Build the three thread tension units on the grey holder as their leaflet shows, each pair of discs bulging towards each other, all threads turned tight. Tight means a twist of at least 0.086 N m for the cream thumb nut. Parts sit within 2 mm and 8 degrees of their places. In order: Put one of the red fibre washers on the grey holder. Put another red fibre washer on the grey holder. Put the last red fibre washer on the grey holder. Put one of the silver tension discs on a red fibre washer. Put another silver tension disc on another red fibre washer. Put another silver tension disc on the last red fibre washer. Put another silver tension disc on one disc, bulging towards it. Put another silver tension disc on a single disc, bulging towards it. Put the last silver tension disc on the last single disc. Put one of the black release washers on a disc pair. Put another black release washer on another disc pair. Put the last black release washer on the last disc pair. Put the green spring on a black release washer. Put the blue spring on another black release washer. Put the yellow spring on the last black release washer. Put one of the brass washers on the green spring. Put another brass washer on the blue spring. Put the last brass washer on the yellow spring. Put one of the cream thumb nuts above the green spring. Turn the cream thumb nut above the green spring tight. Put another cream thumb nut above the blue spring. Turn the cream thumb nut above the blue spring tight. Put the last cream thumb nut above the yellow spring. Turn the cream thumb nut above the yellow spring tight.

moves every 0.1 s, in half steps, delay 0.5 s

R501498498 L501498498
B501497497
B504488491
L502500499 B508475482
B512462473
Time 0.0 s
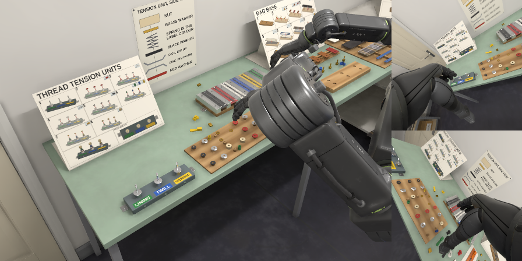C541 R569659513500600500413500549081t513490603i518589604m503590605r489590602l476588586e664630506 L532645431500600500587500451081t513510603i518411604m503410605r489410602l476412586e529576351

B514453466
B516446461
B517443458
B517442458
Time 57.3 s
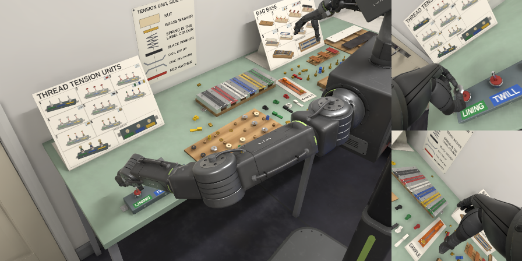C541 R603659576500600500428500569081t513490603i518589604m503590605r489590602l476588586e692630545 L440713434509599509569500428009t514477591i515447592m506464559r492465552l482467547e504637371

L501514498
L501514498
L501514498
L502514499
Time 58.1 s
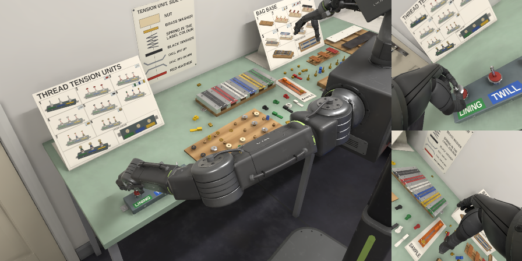C541 R603659576500600500428500569081t513490603i518589604m503590605r489590602l476588586e692629545 L440717434509599509569500428009t514477591i515448592m506464559r492465552l482467547e504639373

L502508499
hold
hold
hold
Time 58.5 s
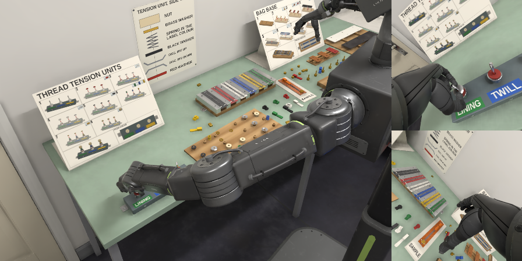C541 R603659576500600500428500569081t513490603i518589604m503590605r489590602l476588586e692629545 L440720434509599509569500428009t514477591i515448592m506464559r492465552l482467547e503640374

Lt500499499
Lt500500499i500500499m500500501r500500501
Lt500503500i500496499m500500502r500500502l500500501
Lt499505500i499493500m500500504r500501503l500500502
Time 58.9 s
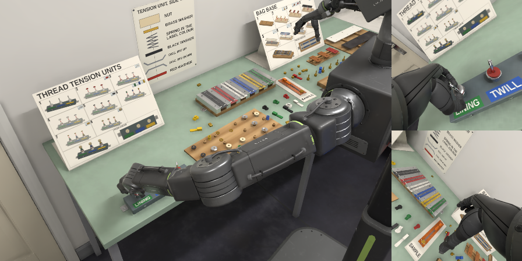C541 R603659576500600500428500569081t513490603i518589604m503590605r489590602l476588586e692629545 L440721434509599509569500428009t514477591i515447592m506464559r492465552l482467547e503640374

Lt500504500i499492500
Li499495500
Lt500501500i500498500l500500501
hold
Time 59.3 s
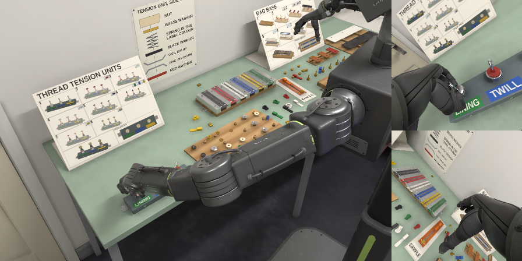C541 R603659576500600500428500569081t513490603i518589604m503590605r489590602l476588586e692629545 L440721434509599509569500428009t514477590i515447592m506464559r492465553l482467547e503641374

L502496499
L502486499
L502470499
L502442499
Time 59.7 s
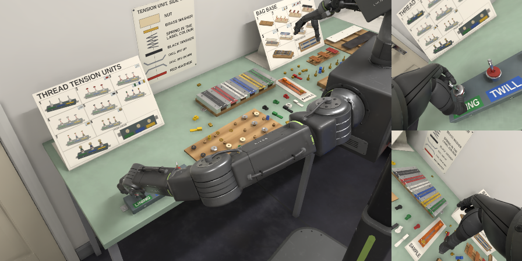C541 R603659576500600500428500569081t513490603i518589604m503590605r489590602l476588586e692629545 L440721434509599509569500428018t514481591i514439592m506464563r492466555l482467550e503641374

L507420502t500501500i500499500
L529416521500504500500
L556426542500508500500t500501500
L581448566500512500500
L600470580500516500500
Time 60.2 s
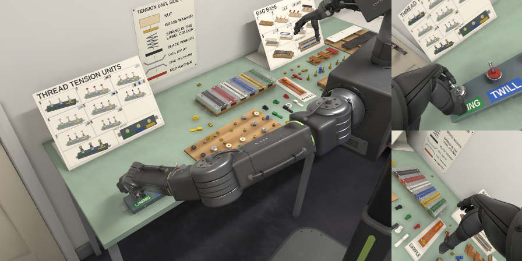C541 R603659576500600500428500569081t513490603i518589604m503590605r489590602l476588586e692629545 L440718434509599509569500428018t514482591i514439592m506464563r492466555l482467550e504639373

L609486590499518498500e495490505
Re499504502 L614494592499520498500e490492515
L616498594501520498500e484492525
L616502592502522499500
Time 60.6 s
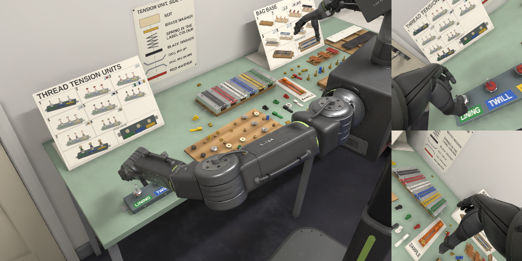C541 R603659576500600500428500569081t513490603i518589604m503590605r489590602l476588586e692630545 L446706439509599509567500426019t514483591i514438592m506464563r492466555l482467550e506636368

L616508592502522499500
L616514592500522500500
L613526590500520500500
L611536589500520500500
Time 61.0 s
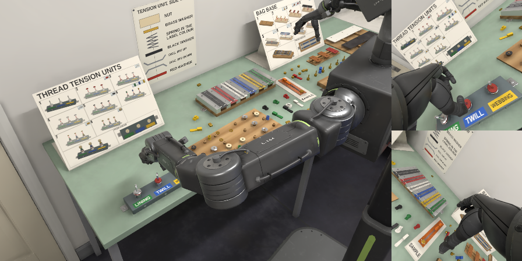C541 R603659576500600500428500569081t513490603i518589604m503590605r489590602l476588586e692630545 L463705453510599507559500420019t514483591i514438592m506464563r492466555l482467550e505634370

L610548585501520498500e471524581
L607554584501520498500e473528589
L599552576502518499500
L588548568502514499500
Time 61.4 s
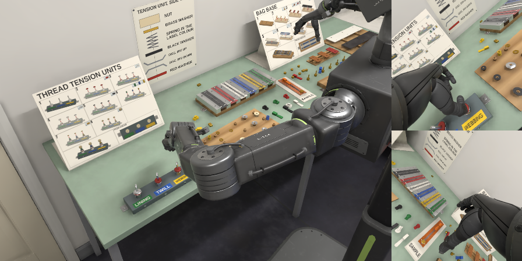C541 R603659576500600500428500569081t513490603i518589604m503590605r489590602l476588586e692630545 L480707467511599506550500413020t514483591i514438592m506464563r492466555l482467550e502635377

L569538553502510499500
L550528538
L531516520
hold
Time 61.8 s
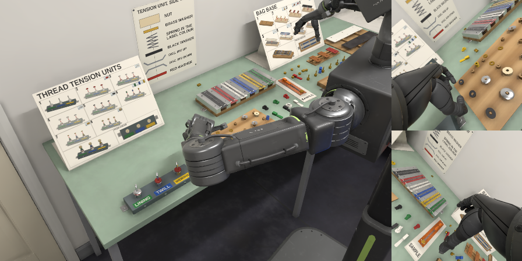C541 R603659576500600500428500569081t513490603i518589604m503590605r489590602l476588586e692630545 L496715481512599505541500409020t514483591i514438592m506464563r492466555l482467550e497639389

L507502502
hold
hold
hold
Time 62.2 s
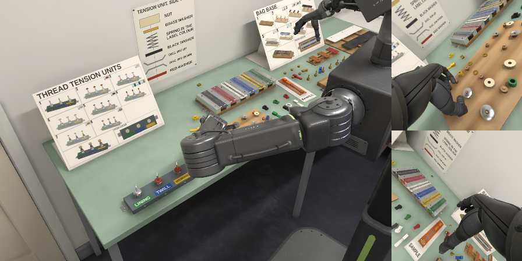C541 R603659576500600500428500569081t513490603i518589604m503590605r489590602l476588586e692630545 L505720488512599505537500407020t514483591i514438592m506464563r492466555l482467550e496644397

hold
hold
L499500496
hold
hold
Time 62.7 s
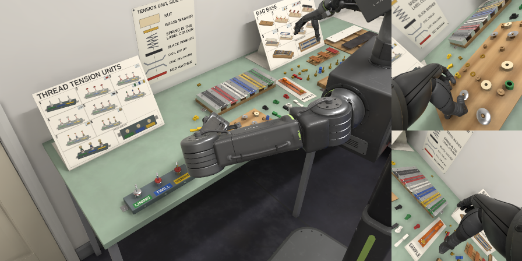C541 R603659576500600500428500569081t513490603i518589604m503590605r489590602l476588586e692630545 L506720489512599505537500407020t514483591i514438592m506464563r492466555l482467550e496644398

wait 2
L499506498
L499514498
L500526500
L500536500
L500536500
L501532498
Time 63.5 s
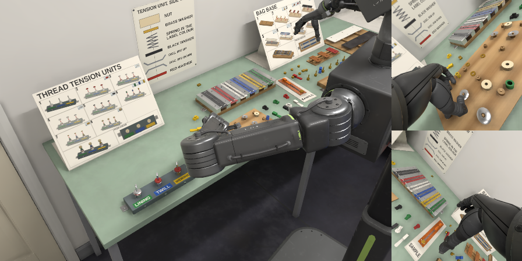C541 R603659576500600500428500569081t513490603i518589604m503590605r489590602l476588586e692630545 L505721489512599505537500407020t514483591i514438592m506464563r492466555l482467550e496645398

hold
hold
hold
Lt500497500i500503500
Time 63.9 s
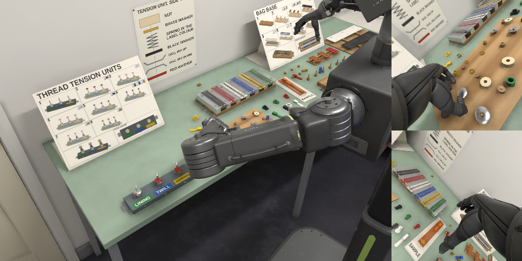C541 R603659576500600500428500569081t513490603i518589604m503590605r489590602l476588586e692630545 L505725489513599505537500407020t514483591i514438592m506464563r492466555l482467550e496647399

Lt500495500i500505500
Li500505500
Li501505500
Lt501498500i501505500
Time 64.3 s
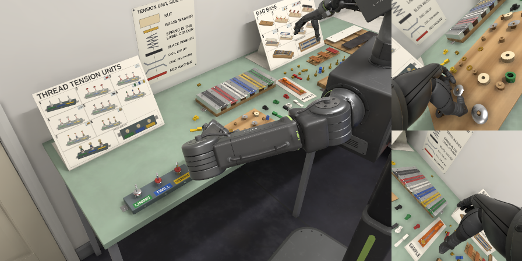C541 R603659576500600500428500569081t513490603i518589604m503590605r489590602l476588586e692630545 L505728489512599505537500407019t514483591i514438592m506464563r492466555l482467550e497649399

Li501505500
Li500501500
Lt500500499i500501499m500500499
Lm500500498r500500498l501500499
Lt499498499i500503499m500500497l501500498
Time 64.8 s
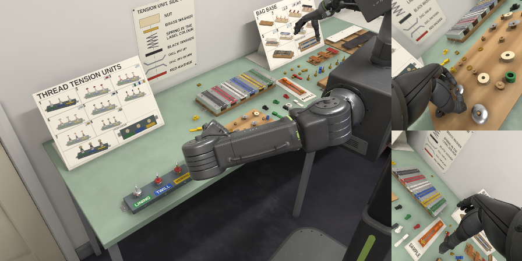C541 R603659576500600500428500569081t513490603i518589604m503590605r489590602l476588586e692630545 L505728489512599505537500407012t514478591i515444592m506464563r492466555l482467550e497649399

hold
Lt500498500m500500498r500499498
hold
Ll500499499
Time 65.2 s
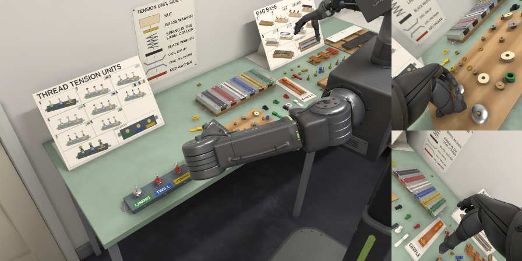C541 R603659576500600500428500569081t513490603i518589604m503590605r489590602l476588586e692630545 L505728489512599505537500407011t515478590i515446592m506464562r492466555l482467550e497649399

hold
hold
hold
L500496500
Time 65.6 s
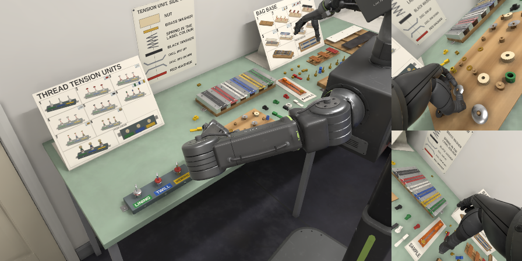C541 R603659576500600500428500569081t513490603i518589604m503590605r489590602l476588586e692630545 L505728489512599505537500407010t514477591i515446592m506464559r492466553l482467548e497649399

L500492500
L500486500
L501476498
L498468494
L490454486500496500500
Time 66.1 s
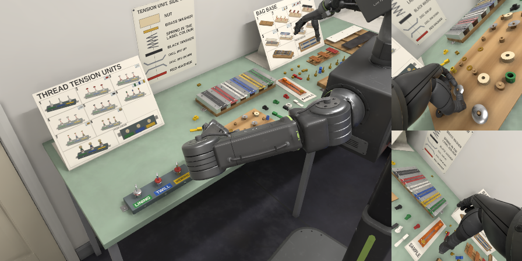C541 R603659576500600500428500569081t513490603i518589604m503590605r489590602l476588586e692630545 L505728489512599505537500407010t514477591i515446592m506464559r492465552l482466547e497649399

L476446476500492500500e498462471
L452446457500484500500
L433450440500480500500
L414454425500476500500
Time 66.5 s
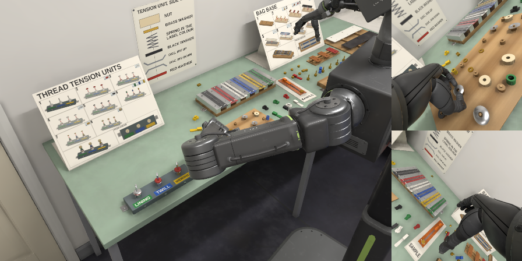C541 R603659576500600500428500569081t513490603i518589604m503590605r489590602l476588586e692630545 L505725489512599505537500407010t514477591i515447592m506464559r492465552l482466547e497647398

L405456415500476500500
L399462408500474500500
L396466407500474500500
L394474405500474500500
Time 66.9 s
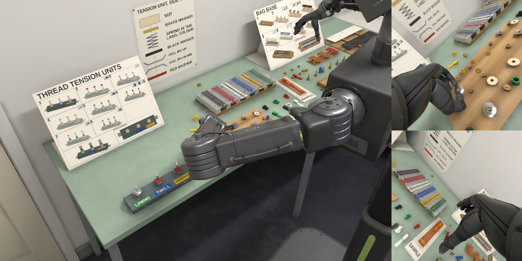C541 R603659576500600500428500569081t513490603i518589604m503590605r489590602l476588586e692630545 L499717484512599506543500410010t514477591i515447592m506464559r492465552l482466547e497642392

L392480406500474500500
L392488404498478501500
L395492407498482501500
L405498415e513490473
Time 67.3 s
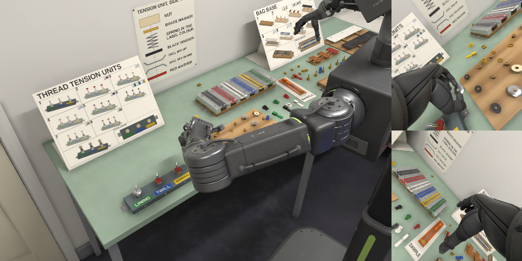C541 R603659576500600500428500569081t513490603i518589604m503590605r489590602l476588586e692630545 L484711470511599508554500416010t514477591i515447592m506464559r492465552l482466547e501637379

L419500427
L441510446
L461518465501498502500
L480518481
